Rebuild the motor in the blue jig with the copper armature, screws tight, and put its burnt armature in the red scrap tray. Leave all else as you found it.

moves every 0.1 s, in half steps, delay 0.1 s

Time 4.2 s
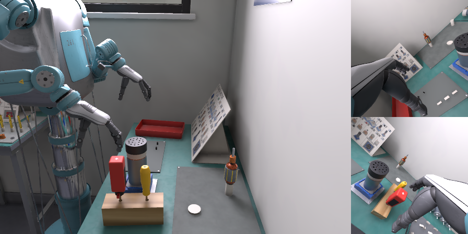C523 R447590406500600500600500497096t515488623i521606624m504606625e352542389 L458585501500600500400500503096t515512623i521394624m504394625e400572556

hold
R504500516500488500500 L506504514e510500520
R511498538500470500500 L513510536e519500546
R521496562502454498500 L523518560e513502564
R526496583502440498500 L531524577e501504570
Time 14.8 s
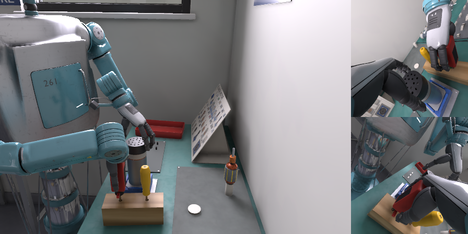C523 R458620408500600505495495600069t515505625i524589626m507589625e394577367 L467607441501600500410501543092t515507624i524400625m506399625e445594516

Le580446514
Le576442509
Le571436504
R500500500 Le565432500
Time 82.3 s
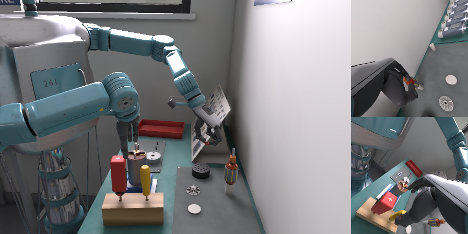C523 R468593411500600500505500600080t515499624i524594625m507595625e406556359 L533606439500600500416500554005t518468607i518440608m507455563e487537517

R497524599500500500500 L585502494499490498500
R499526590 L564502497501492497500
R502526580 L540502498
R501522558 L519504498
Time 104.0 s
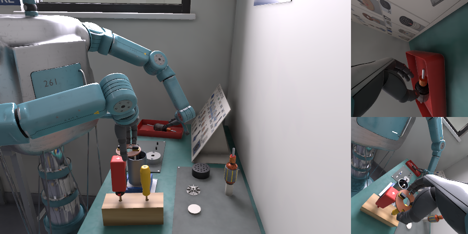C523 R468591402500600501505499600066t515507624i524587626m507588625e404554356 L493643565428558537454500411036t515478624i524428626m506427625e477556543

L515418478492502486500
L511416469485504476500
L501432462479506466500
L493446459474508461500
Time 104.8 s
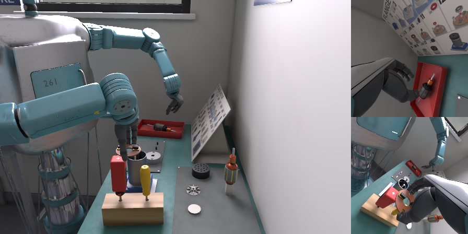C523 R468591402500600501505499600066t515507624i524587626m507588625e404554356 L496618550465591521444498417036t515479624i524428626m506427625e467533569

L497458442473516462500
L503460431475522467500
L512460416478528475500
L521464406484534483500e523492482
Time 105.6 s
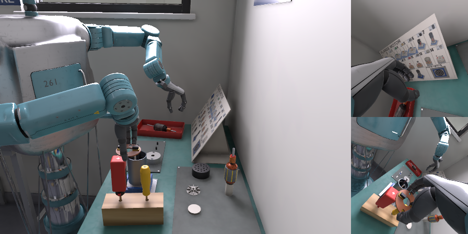C523 R468591402500600501505499600066t515507624i524587626m507588625e404554356 L503603514500600500414500449036t515479624i524428626m506427625e467529570

L537480399499542498500
L540484400500540500500
L545488402498540501500
L550492404497538499500e533490436
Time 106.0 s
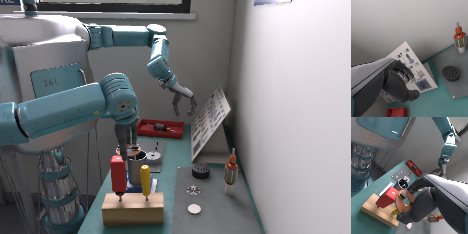C523 R468591402500600501505499600066t515507624i524587626m507588625e404554356 L512599493499600501403500477036t515479624i524428626m506427625e477527557

L554498407498534496500
L559502409498532496500
L562506412499532498500
L566508415499530498500e519504433
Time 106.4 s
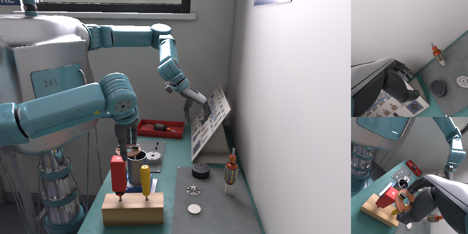C523 R468591402500600501505499600066t515507624i524587626m507588625e404554356 L524599472501600500400501503036t515479624i524428626m506427625e483526543

L568512416497528497500e516506430
L569512418497526497500e513510423
L569514418498526496500
L566512421498526496500
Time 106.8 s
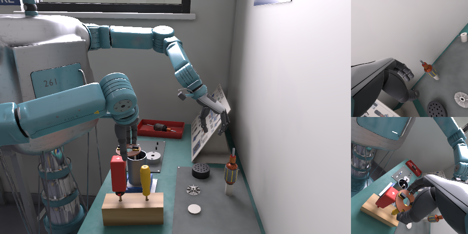C523 R468591402500600501505499600066t515507624i524587626m507588625e404554356 L538601454501600499403501524036t515479624i524428626m506427625e487528527

L562514426498526496500
L553510440498520496500
L537508460498514496500
L522504480
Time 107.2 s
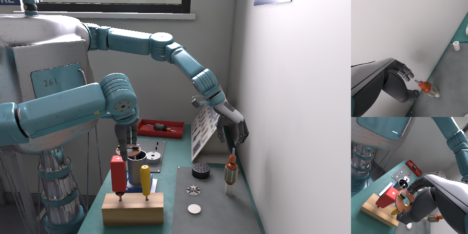C523 R468591402500600501505499600066t515507624i524587626m507588625e404554356 L550603439503600499408503540036t515479624i524428626m506427625e487533509

L508502494499502498500
hold
L501502502
hold
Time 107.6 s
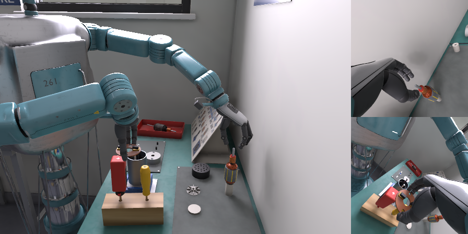C523 R468591402500600501505499600066t515507624i524587626m507588625e404554356 L552603438504600498409504542036t515479624i524428626m506427625e486535505

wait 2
L501520502
L503542501
L502552499
L500550500
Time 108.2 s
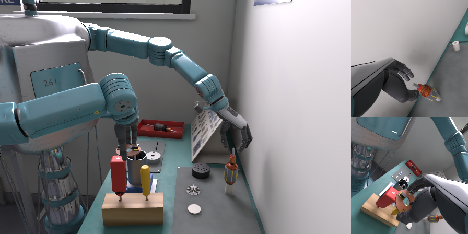C523 R468591402500600501505499600066t515507624i524587626m507588625e404554356 L552608438503600498409504542036t515479624i524428626m506427625e485538503

L500544500
L500536500
L500520500
hold
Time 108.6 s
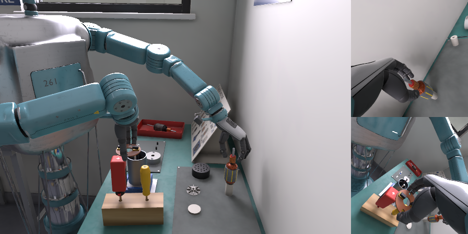C523 R468591402500600501505499600066t515507624i524587626m507588625e404554356 L552617438503600498409504542036t515479624i524428626m506427625e483544500

L500500500
hold
Lt500498501i500504500m500503500
Lt500492501i500509500m500508500
Lt500488500i500513500m500512500
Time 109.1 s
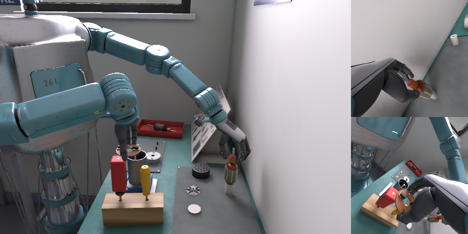C523 R468591402500600501505499600066t515507624i524587626m507588625e404554356 L552618438504600498409504542035t515478624i524429626m506428625e483545499

Lt500488500i500506500m500511500
Lt500495500i499506500m500505500
Lt500496498i499505498m500501499
Lt501486495i498511497m499506497
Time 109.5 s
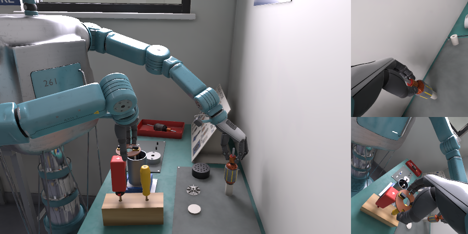C523 R468591402500600501505499600066t515507624i524587626m507588625e404554356 L552618438504600498409504542016t515469625i524438626m507438626e483545499

Lt502482493i498511496m499507496
Lt502482494
Lt502481494i498511496m500507497
Lt502481493i498512496
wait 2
Lt503476491i497514495m500510496
Lt503475490i497515494m500511495
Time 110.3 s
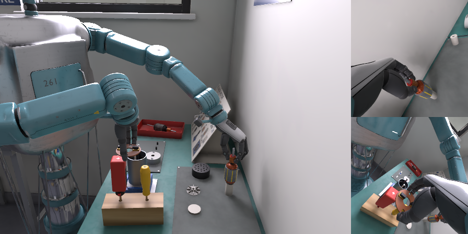C523 R468591402500600501505499600066t515507624i524587626m507588625e404554356 L552618438504600498409504542013t515468624i525439626m507440625e483545499

Lt504474490i497517494m499512495
hold
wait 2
L500480500t503477491i496514494m500508496e508480508
L500462500t502478492i496514495
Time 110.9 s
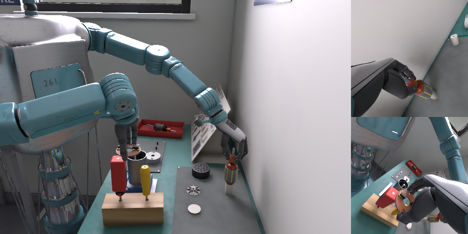C523 R468591402500600501505499600066t515507624i524587626m507588625e404554356 L552618438504600498409504542012t515467624i526440626m505441624e483545499

L502444499
L500432500t503475490i495515494m500509496
Rt501507500i500496500m499496500 L499426498t504473489i495517493m500510495
L497424499
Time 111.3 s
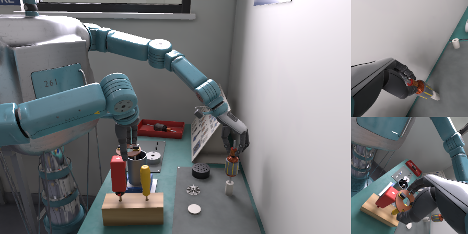C523 R468591402500600501505499600066t515507624i524587626m507588625e404554356 L552609438504600498409504542012t515468624i525440626m505441624e485538503

L487416501e510448528
L475412502e509442535
L444422502e506444545
L416438503e503450553
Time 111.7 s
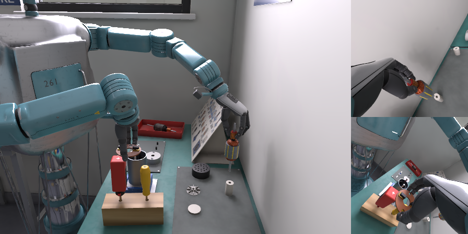C523 R468591402500600501505499600065t515507624i524587626m506588626e404554356 L550593438504600498409504542012t515467624i524439626m505441624e487528509

L401448503e500454550
Ri500497500m500498500 L398452505e498458540
L398454505t503474489m501509496e496464532
L398454505e495470524
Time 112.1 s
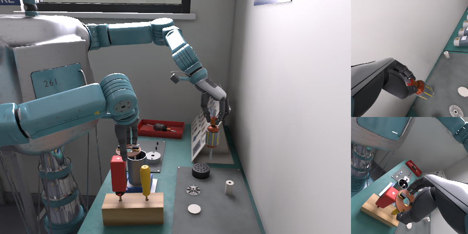C523 R468591402500600501505499600065t515507624i524587626m506588626e404554356 L530581439504600498409505542012t515467624i524439626m505441624e487518520

L397458503e495470513
L394464502e495472509
L392472503e496474500
L391480505t503475490e497480493
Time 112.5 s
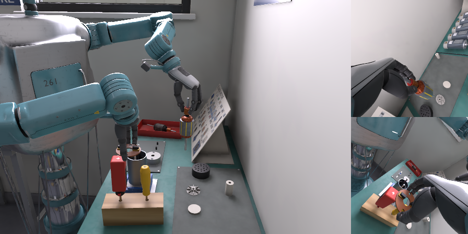C523 R468591402500600501505499600066t515507624i524587626m506588626e404554356 L508573440504600498409505542013t515467624i525439626m507440625e486512524

L390486504e498482479
L391494505e497484467
L399496504t504476491i496516494m499509496e498486464
L415498504e496490460
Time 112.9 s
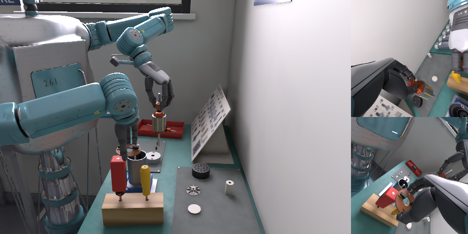C523 R468591402500600501505499600066t515507624i524587626m506588626e404554356 L485571441504600498409505542013t514467624i525439626m507440625e486509520

L437498501e499496468
L457496501e497498473
L468496501e498496481
L472496501e497496484
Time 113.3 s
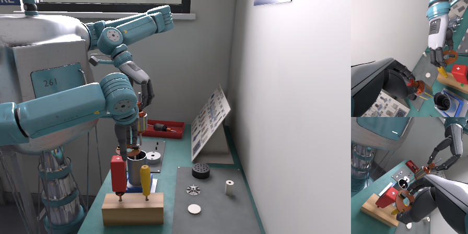C523 R468591402500600501505499600066t515507624i524587626m506588626e404554356 L471571442504600498409505542013t515468624i523439626m506441625e485508513

Rt499507500i499496500m501497499 L485496500e499496492
Le498498496
hold
L498496501
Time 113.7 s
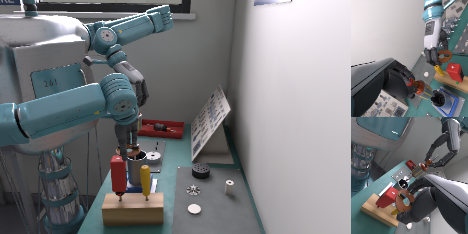C523 R468591402500600501505499600066t514507624i524587626m507588625e404554356 L467571442504600498409504542013t515468624i523439626m506441625e485507511

Rm500497500 L498496501
hold
Rt501508500
hold
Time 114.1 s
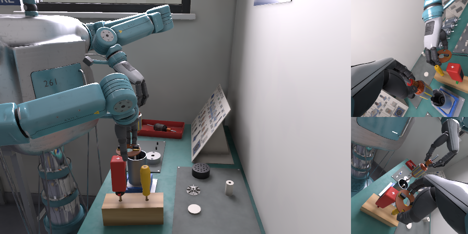C523 R468591402500600501505499600066t514507624i524587625m507588625e404554356 L467571442504600498409504542013t515468624i523439626m506441625e485507511

L500498500
L498508501499500498500
L497520499498500496500
L497536499e504516489
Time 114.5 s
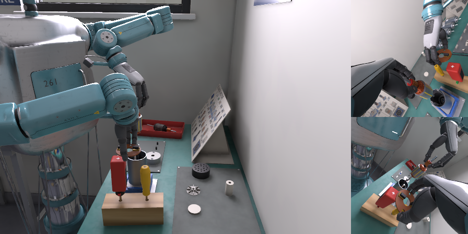C523 R468591402500600501505499600065t514507624i524587625m507588625e404554356 L467573442505600498409505542013t515468624i523439626m506441625e485508510

L500548500e503526488
L498556501t502476491i498517493e507536486
Re500498500 L498560501e505542487
Re500498500 L500558500e503540488
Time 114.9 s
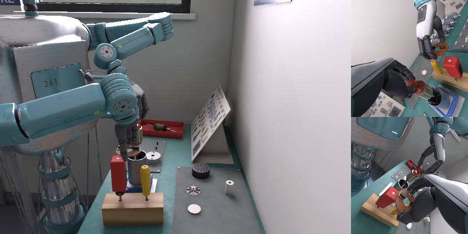C523 R468591402500600501505499600065t514507624i524587625m507588625e404554356 L467585442505600498409506542013t514468624i524439626m506441625e486514507

L500554500e502532490
L498546501
L498540501
L500532500
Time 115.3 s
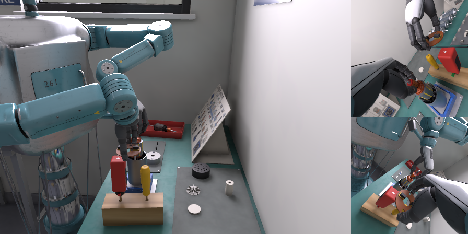C523 R468591402500600501505499600065t514507624i524587625m507588625e404554356 L467597442505600498409506542012t513468624i525440626m506441625e487523505

L500526500
L498514501t505476491m500508496
hold
hold
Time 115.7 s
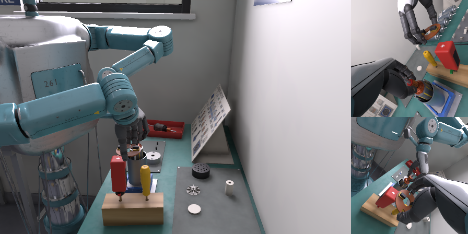C523 R468591402500600501505499600065t514507624i524587625m507588625e404554356 L467602442505600498409506542012t514468624i525440626m506441625e486527504

L500494500
hold
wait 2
L500496500
L500500500
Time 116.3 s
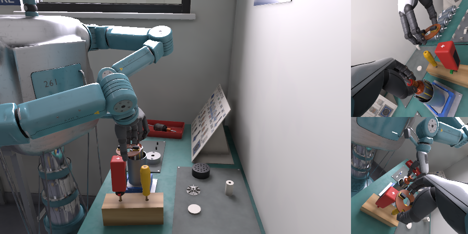C523 R468591402500600501505499600065t514507624i524587625m507588625e404554356 L467602442505600498409506542012t514468624i525440626m506441625e486527504

L501502502
L500504500
L500504500
Rt502507500 L498502501t506476490i495517493
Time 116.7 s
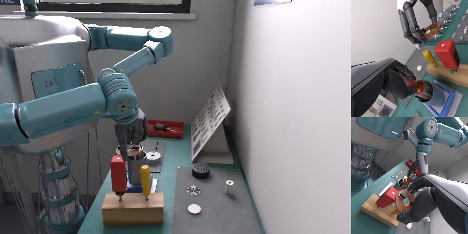C523 R468591402500600501505499600065t514507624i524587625m507588625e404554356 L468603442505600498409506542012t514468624i525440626m506441625e486528504

L500500500
L500500500
L500502500t505474490
L498502501t505473489i497519492m500509496e498498496
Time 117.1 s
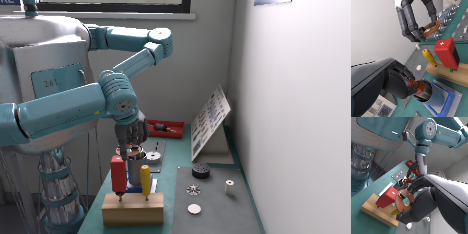C523 R468591402500600501505499600066t516507624i524587625m507588625e404554356 L468605442505600498409506542013t515468624i523439626m506441625e486529504

L498502501e498498496
L500502500e500500500
Le501500502
L500498500
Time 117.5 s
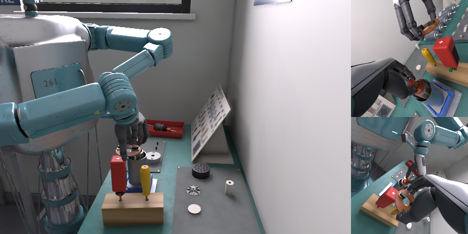C523 R468591402500600501505499600066t516507624i524587625m507588625e404554356 L467606442505600498409506542012t515468624i524439626m506441625e486530503

Rt499508500
hold
hold
L498506501t504474489m500508496
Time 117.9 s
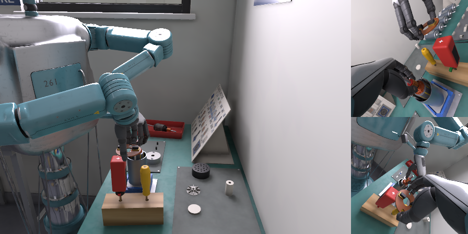C523 R468591402500600501505499600065t515507624i524587625m507588625e404554356 L468607442505600498409506542012t515468624i524439626m506441625e486530503

L498518501
L500526500
L500526500
L500524500e494516492
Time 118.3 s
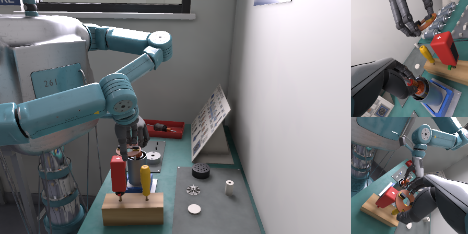C523 R468591402500600501505499600065t515507624i524587625m507588625e404554356 L468611442505600498409506542012t515468624i524439626m506441625e486533503

L500520500e495514493
L500514500e497512497
L498508501e499504498
Le499500498
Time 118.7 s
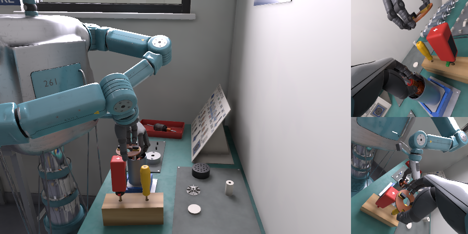C523 R468591402500600501505499600065t515507624i524587625m507588625e404554356 L468616442505600498409506542012t515468624i524439626m506441625e485537502

hold
L500498500
hold
L500502500t503480493i497515494m500506497
Lt501493498i499505498m500502499
Lt500501500i500499500m500499500
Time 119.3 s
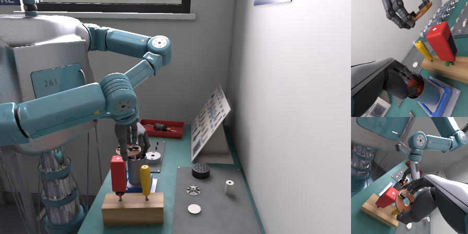C523 R468591402500600501505499600065t515507624i524587625m507588625e404554356 L468617441505600497409506542012t515468624i524439626m506441624e485537502

Lt500501500i500499500m500499500
Lt500502500i500498500m500498500
Lt500502500i500498500m500497500
Lt500505500i499494500m500494500
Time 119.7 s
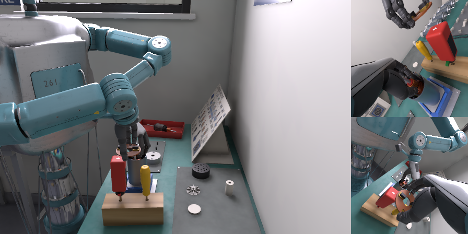C523 R468591402500600501505499600065t515507624i524587625m507588625e404554356 L468617442505600497409506542017t515470624i525437626m506439625e485537502

Lt500510500i499490499m500489500
Lt500507500i499492499
Lm501494501
Li500499500
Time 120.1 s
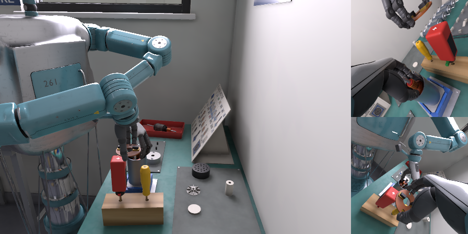C523 R468591402500600501505499600065t515507624i524587625m507588625e404554356 L468617442505600497409506542035t515478624i524428625m506429625e485537502

hold
L500498500
L500482500
L500460500e504472505
L500446500e503462503
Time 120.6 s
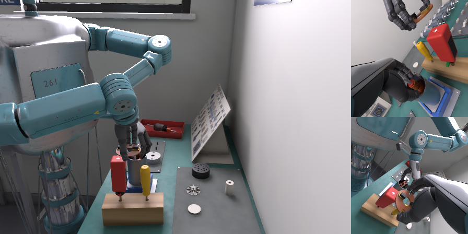C523 R468591402500600501505499600065t515507624i524587625m507588625e404554356 L467614442505600498409506542036t515479624i524428625m507428625e485536502

L500442504500498500500e507458510
L507448525501490502500e507466525
L513462551502482504500e509474546
Rt501508500 L516484574501476506500e507488562
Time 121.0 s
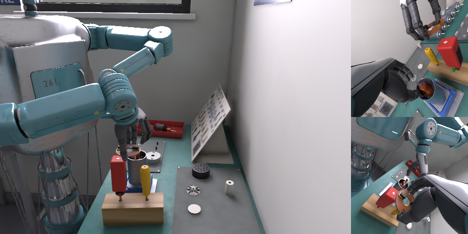C523 R468591402500600501505499600065t515507624i524587625m507588625e404554356 L468603445505600498407505538036t515479624i524428625m507428626e487528505

L515508590503470507500e506504569
L502536586502472506500e502526556
L489558576502478504500e498544540
L482572569501482502500e494556531
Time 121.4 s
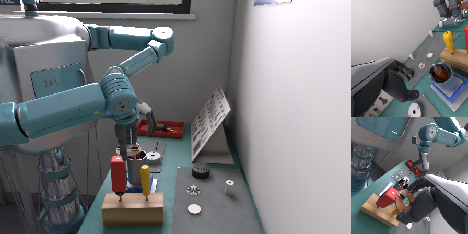C523 R468591403500600501505499600065t515507624i524587625m507588625e404554356 L470607463500600499402501519036t515479624i524428625m507428626e488529519

L478576566502484499500e489572535
L476578565502488499500e477590553
R500500504 L473576564500490500500e465594570
R500504520 L469576564500492500500e454588574
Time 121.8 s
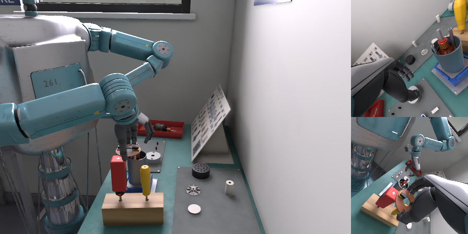C523 R468591402500600501505499600065t515507624i524587625m507588625e404554356 L465623477500600500400500508036t515479624i524428625m507428626e485545528

R499510538 L465574561e448576572
R498514551 L465570556500498500500e448562566
R498516557 L467562549e452548555
R499518559 L476546534e466530537
